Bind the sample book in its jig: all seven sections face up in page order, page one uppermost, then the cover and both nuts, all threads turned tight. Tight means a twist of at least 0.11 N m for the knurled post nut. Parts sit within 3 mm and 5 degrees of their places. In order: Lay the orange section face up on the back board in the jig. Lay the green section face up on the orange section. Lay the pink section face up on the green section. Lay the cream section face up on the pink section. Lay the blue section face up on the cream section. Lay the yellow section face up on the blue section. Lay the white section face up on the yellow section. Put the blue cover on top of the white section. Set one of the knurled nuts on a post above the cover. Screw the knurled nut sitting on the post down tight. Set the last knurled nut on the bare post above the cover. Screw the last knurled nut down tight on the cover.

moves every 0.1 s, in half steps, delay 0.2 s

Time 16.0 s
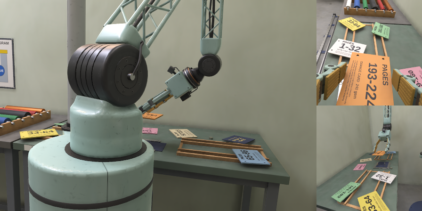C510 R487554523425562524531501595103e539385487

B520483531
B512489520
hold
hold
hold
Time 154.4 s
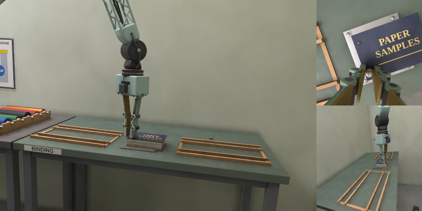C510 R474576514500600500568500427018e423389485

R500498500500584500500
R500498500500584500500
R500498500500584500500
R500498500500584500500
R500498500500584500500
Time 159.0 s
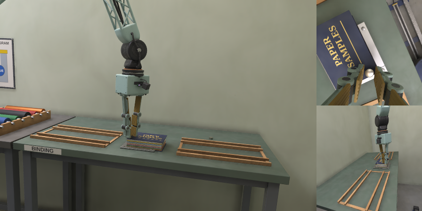C510 R474576514500600500442500419025e423389485

R500500500500416500500
R500500500500416500500
R500500500500416500500
R500500500500416500500
R500500500500416500500
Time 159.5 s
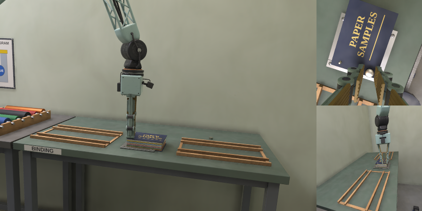C510 R474576514500600500515500401025e423389485

R500500500500416500500
R500500500500416500500
R500500500500416500500
R500500500500416500500
R500500500500416500500
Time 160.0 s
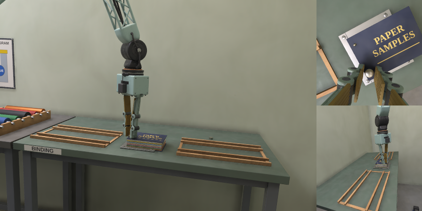C510 R474576514500600500579500439025e423389485

R500500500500416500500
R500500500500416500500
R500500500500416500500
R500500500500416500500
R500500500500416500500
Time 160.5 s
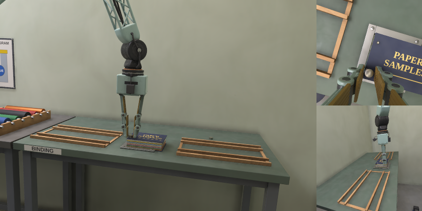C510 R474576514500600500599500511025e423389485

R500500500500416500500
R500500500500416500500
R500500500500416500500
R500500500500416500500
R500500500500416500500
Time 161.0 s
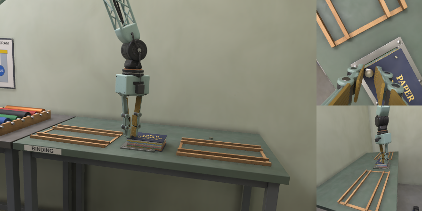C510 R474576514500600500564500577025e423389485

R500500500500416500500
R500500500500416500500
R500500500500418500500
R500500500500440500500
R500500500500472500500
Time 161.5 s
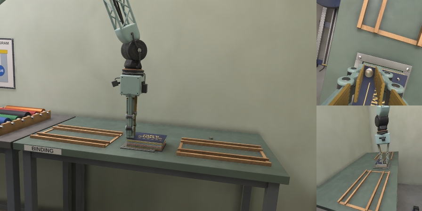C510 R474576514500600500493500600025e423389485

hold
hold
hold
hold
hold
hold
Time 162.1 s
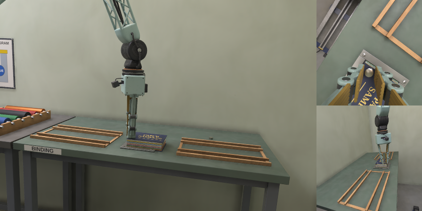C510 R474576514500600500473500596025e423389485

R500502500500500500487
hold
hold
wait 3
R499500498500510500500
R499500498500540500490
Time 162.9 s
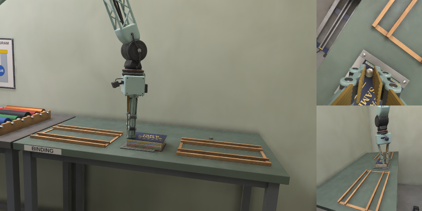C510 R474576514500600500473500596018e423389486

R500500500500570500500
R500500500500584500500
R500500500500584500500
R500498500500584500500
R500498500500584500500
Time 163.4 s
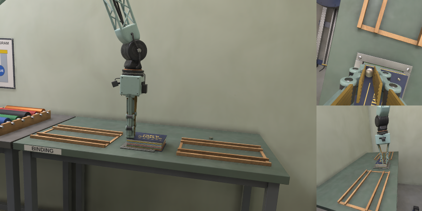C510 R474576514500600500523500597018e423389485

R500498500500584500500
R500498500500584500500
R500498500500584500500
R501498502500584500500
R501498502500584500500
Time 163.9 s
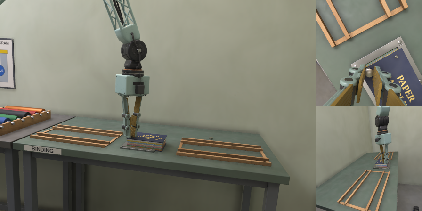C510 R474576514500600500584500554018e423389485

R500498500500584500500
R500498500500584500500
R500498500500584500500
R500498500500584500500
R500500500500584500500
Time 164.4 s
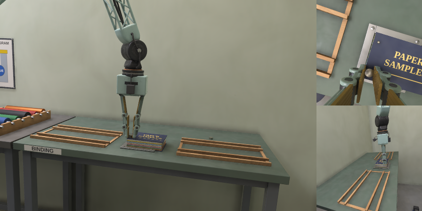C510 R474576514500600500598500481018e423389485

R500498500500584500500
R500498500500584500500
R502498499500584500500
R502498499500584500500
R500498500500584500500
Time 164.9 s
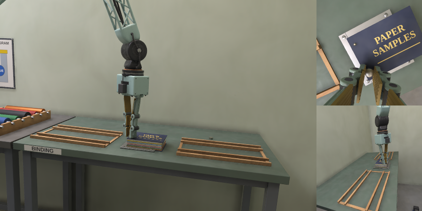C510 R474576514500600500558500418018e423389485

R500498500500584500500
R500498500500584500500
R500498500500586500500
R500498500500586500500
R500498500500584500500
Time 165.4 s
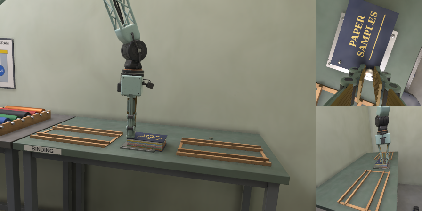C510 R474576514500600500485500401018e423389485

R500498500500584500500
R500500500500584500500
R498498501500584500500
R499498498500584500500
R499498498500584500500
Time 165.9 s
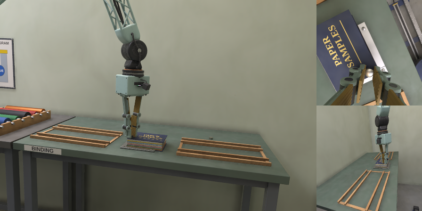C510 R474576514500600500420500440018e423389485

R500498500500584500500
R500498500500584500500
R500498500500584500500
R500498500500584500500
R500498500500584500500
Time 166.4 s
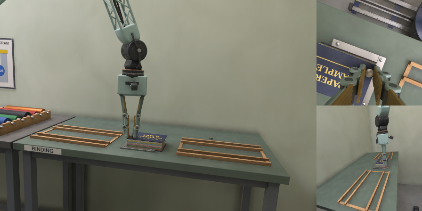C510 R474576514500600500401500512018e423389485

R500498500500584500500
R500498500500570500500
R500498500500538500500
hold
hold
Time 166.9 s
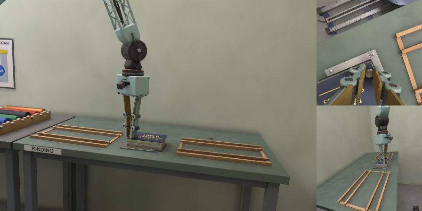C510 R474576514500600500431500572018e423389485

hold
hold
hold
R500496500
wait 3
R500498500500500500510
R500498500500500500507
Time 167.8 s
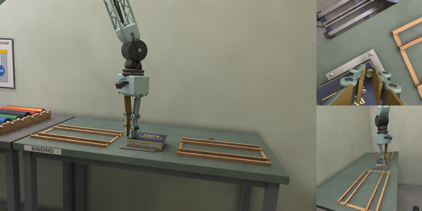C510 R474576514500600500432500573018e423389485

hold
hold
R500500500500484500500
R500500500500452500500
R500500500500428500500
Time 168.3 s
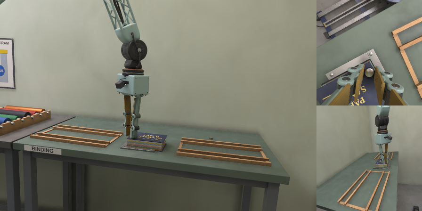C510 R474576514500600500431500572025e423389485

R500500500500418500500
R500500500500416500500
R500500500500414500500
R500500500500416500500
R500500500500416500500
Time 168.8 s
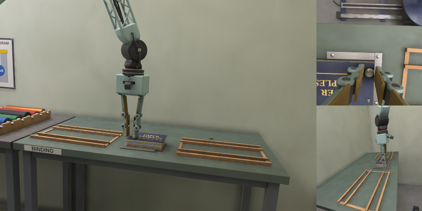C510 R474576514500600500401500514025e423389485

R500500500500416500500
R500500500500416500500
R500500500500416500500
R500500500500416500500
R500500500500416500500
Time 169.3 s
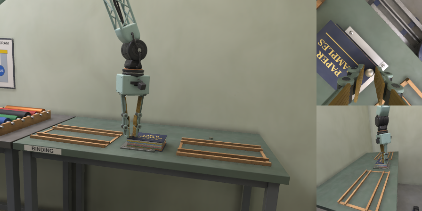C510 R474576514500600500419500441025e423389485

R499500498500416500500
R499500498500416500500
R500500500500416500500
R501500502500416500500
R500500500500416500500
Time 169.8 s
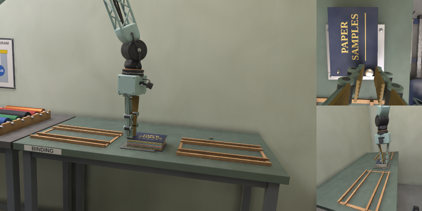C510 R474576514500600500483500402025e423389485

R500500500500416500500
R500500500500416500500
R500500500500416500500
R500500500500416500500
R500500500500416500500
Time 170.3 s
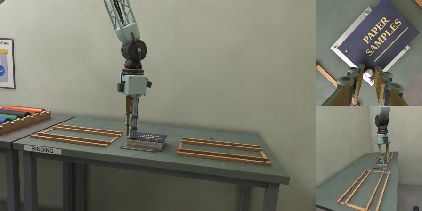C510 R474576514500600500556500417025e423389485

R500500500500416500500
R500500500500416500500
R500500500500416500500
R500500500500416500500
R500500500500416500500
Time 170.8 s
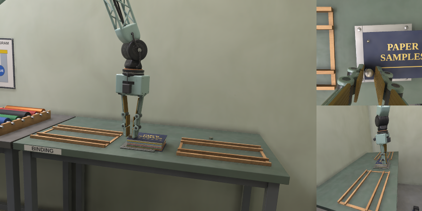C510 R474576514500600500598500479025e423389485

R500500500500416500500
R500500500500416500500
R500500500500416500500
R500500500500416500500
R500500500500416500500
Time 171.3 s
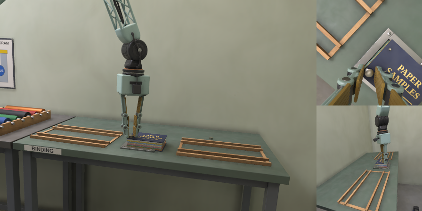C510 R474576514500600500585500553025e423389485

R500500500502416499500
R500500500502416499500
R499500498500416500500
R500500500500416500500
R500500500500416500500
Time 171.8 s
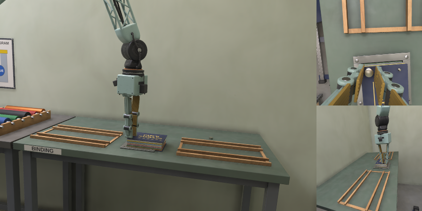C510 R474576514500600500524500597025e423389485

R500500500500438500500
R500500500500470500500
hold
hold
hold
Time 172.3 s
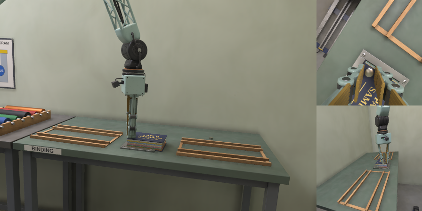C510 R474576514500600500473500596025e423389485

hold
hold
R500502500
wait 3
R500500500500500500487
hold
hold
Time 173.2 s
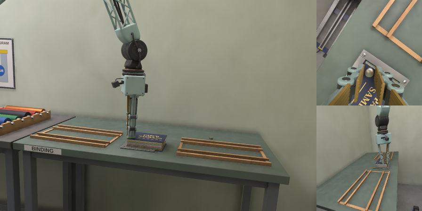C510 R474576514500600500473500596025e423389485

hold
hold
hold
R500500500500508500490
R500500500500538500500
R500500500500568500500
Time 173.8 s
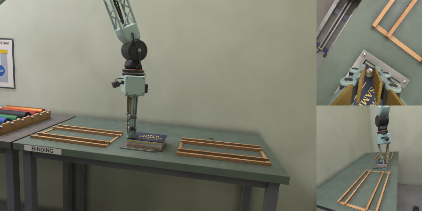C510 R474576514500600500474500596018e423389485

R500500500500582500500
R500500500500582500500
R500500500500584500500
R500500500500584500500
R500500500500584500500
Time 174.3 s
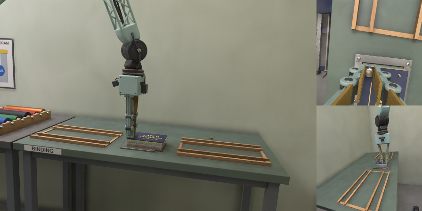C510 R474576514500600500535500594018e423389485

R500500500500584500500
R500500500500586500500
R500500500500584500500
R500500500500584500500
R500500500500584500500
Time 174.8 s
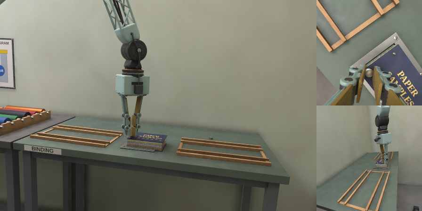C510 R474576514500600500590500543018e423389485

R500500500500586500500
R500500500500586500500
R501500502500584500500
R501500502500584500500
R500500500500586500500
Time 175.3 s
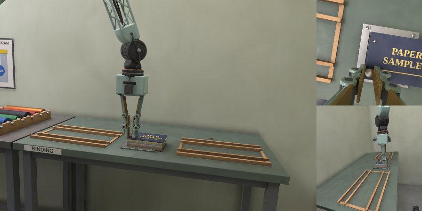C510 R474576514500600500595500469018e423389485

R499500498500586500500
R499500498500584500500
R500500500500584500500
R500500500500586500500
R500500500500586500500
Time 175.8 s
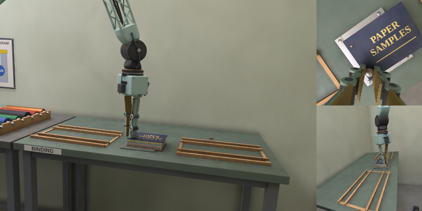C510 R474576514500600500548500412018e423389486

R499500498502586499500
R499500498502584499500
R501500497500584500500
R502500499501586502500
R500500500501586502500
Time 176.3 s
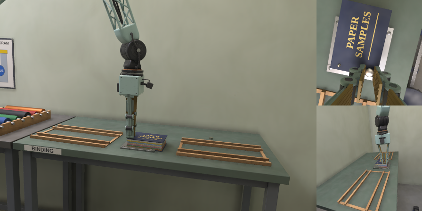C510 R474576514501600500474501404018e423389485

R499500498500564500500
R500500500500532500500
hold
hold
R500498500500500500524
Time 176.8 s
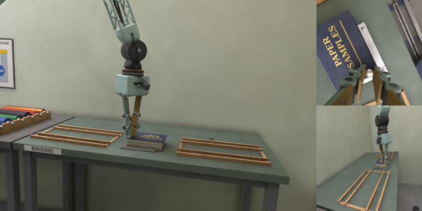C510 R474576514500600500429500430018e423389485

hold
hold
hold
hold
hold
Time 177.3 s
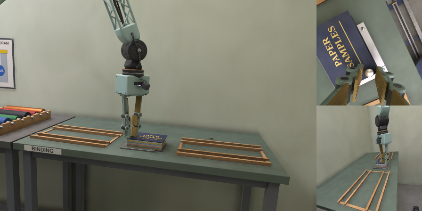C510 R474576514500600500429500430042e423389485

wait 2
R505478502500496500500
R515456507500490500500
R535448516500478500500
R555462524500468500500
R565480529498464501500
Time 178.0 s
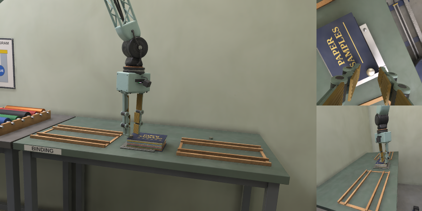C510 R476570515500600501432501426042e420386483

R567492528500462500500
R565500529500462500500
R567500528501462497500
R565500530501462497500
R565502529501462497500
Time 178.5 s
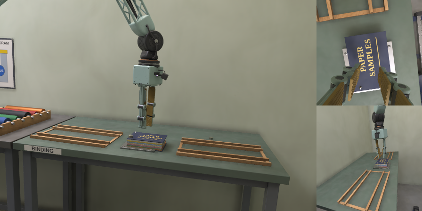C510 R493566522499600500460499408042e427393486

R565502529501462497500
R565500529501462497500
R565500529501462497500
R565502529501462497500
R565502529503462497500
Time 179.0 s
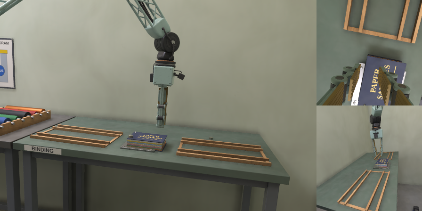C510 R510566530499600499494499400042e435402490

R565500529503462497500
R565502529501462497500
R565502529501464496500
R567502528501464496500
R564500527501462497500
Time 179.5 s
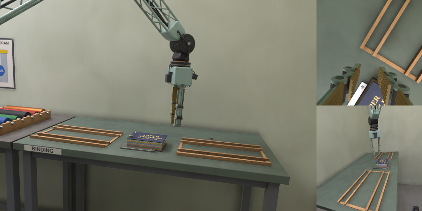C510 R526566538498600499529500404042e444414493

R567502528503462497500
R565502529503462497500
R565500529501462497500
R565502529501464497500
R567504528501464497500
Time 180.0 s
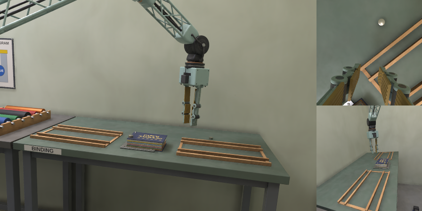C510 R543566545499600500560500420042e453428497

R566502526503462497500
R565504529503462497500
R564508527501464496500
R560516526501466496500
R550524523501472497500
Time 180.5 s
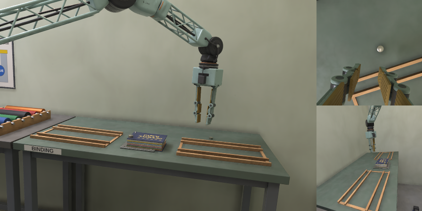C510 R560566552498600500583501444042e462449501

R535532516501480497500
R521536512501490497500
R510522505503496497500
hold
R500498500501500497500
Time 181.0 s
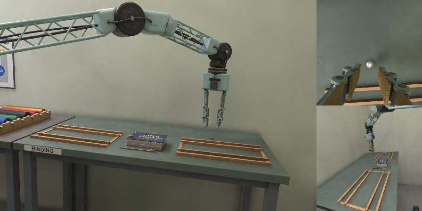C510 R569572557499600499592501461042e467466504

hold
R500504500
R502518499
R501538502
R499554503
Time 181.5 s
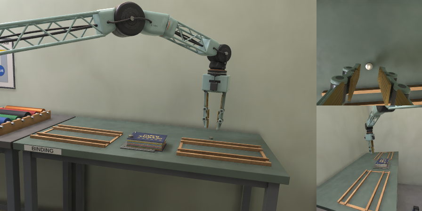C510 R570573557500600500592500462042e467465503

R499554503
R500544500499500498500
R500532500
R500512500
hold
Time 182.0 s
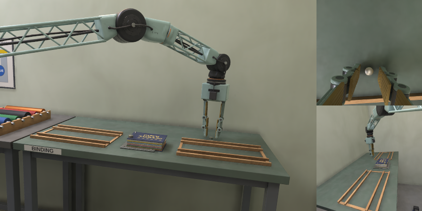C510 R570585557500600500592500462042e468471505

hold
hold
hold
R500500500500500500470
hold
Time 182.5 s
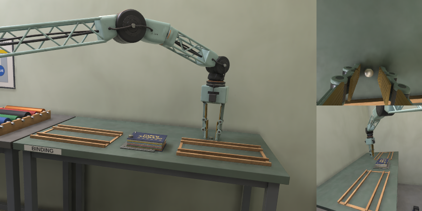C510 R570586557501600500592499462042e468470505

hold
hold
hold
hold
R500496500
R500476500
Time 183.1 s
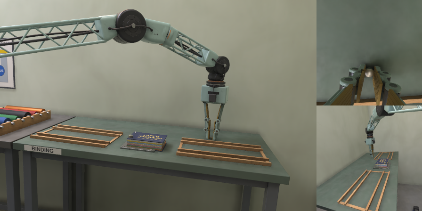C510 R570586557501600500592499462018e468470505

R497450499500500500490
R490420497500496500500
R477410493501490502500
R454422488499480503500
R435446482499472503500
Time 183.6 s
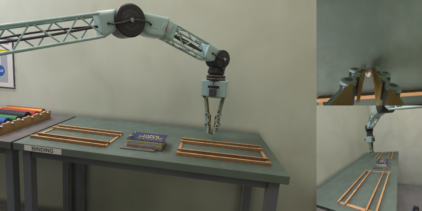C510 R568575557501600500593499464018e465459503

R421470478498466501500
R416482476499464503500
R414490477499462503500
R414496479498462505500
R413494479498462505500
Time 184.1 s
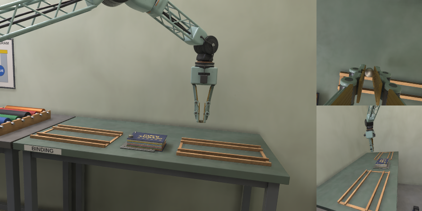C510 R550564552502600501600498490018e452429499

R414494479498464505500
R414492477498464505500
R414492477497462503500
R414494477497462503500
R414494477499462504500
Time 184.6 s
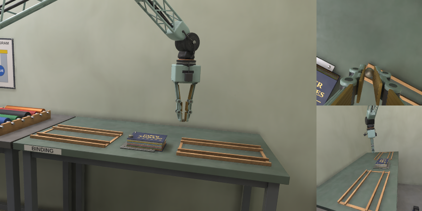C510 R528563546502600501597498524018e440411496

R416494478499464504500
R416494478498464505500
R414494479497462503500
R414496479497462503500
R414494477499464504500
